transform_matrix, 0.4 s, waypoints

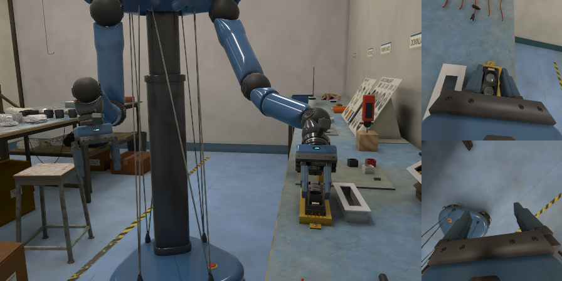R 463 -254 68, 21 9 -97, 42 -91 1, 94. L 775 236 56, 70 -37 -61, -46 -89 0, 38. Base. Camera 1495 -169 330, -96 22 -19, 23 97 -2
right matrix: 0.881 0.422 0.214 0.463 0.412 -0.906 0.092 -0.254 0.233 0.007 -0.972 0.068; gripper: 0.094
left matrix: 0.539 -0.464 0.703 0.775 -0.282 -0.886 -0.368 0.236 0.794 0.000 -0.608 0.056; gripper: 0.038
base: 0.000 0.000 0.000

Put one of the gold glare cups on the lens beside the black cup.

left matrix: 0.539 -0.464 0.703 0.768 -0.281 -0.886 -0.368 0.241 0.794 0.001 -0.608 0.072
